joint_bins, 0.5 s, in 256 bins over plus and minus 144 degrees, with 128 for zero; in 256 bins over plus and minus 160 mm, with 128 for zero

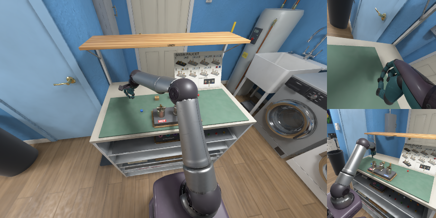R joints -8 47 27 61 -11 40 -15, 676 307 54, 0 0 -100, 74 67 0, 3, tips 17 33 106, 20 58 108, 7 44 66, -10 40 59, -21 40 53. Torso joints 553. Base. Head -7 46. Camera 23 145 580, 69 -9 -72, -13 -99 0

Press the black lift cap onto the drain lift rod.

146 121 140 136 136 136 108 0 128 128 128 128 128 128 128 129 125 127 129 127 128 129 127 128 128 128 128 128 128
